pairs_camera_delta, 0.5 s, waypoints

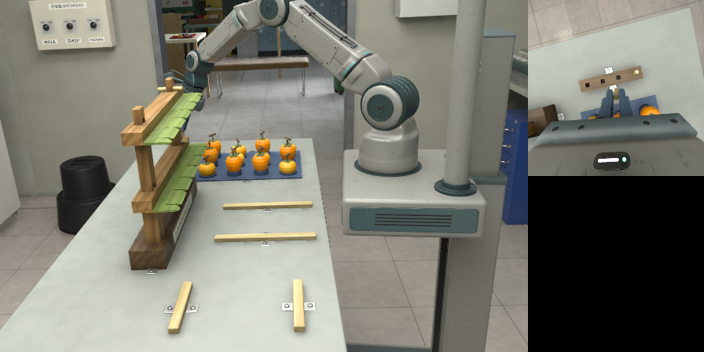R -264 -156 1684, -31 85 42, 19 -37 91, 9. Base. Camera 581, -5 -93 -36

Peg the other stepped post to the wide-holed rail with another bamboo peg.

position x=+73 y=-12 z=-35 rotation rx=+2.8 ry=+23.4 rz=+26.0 grip=-9 | base forward=+0 left=+0 turn_left=+0.0
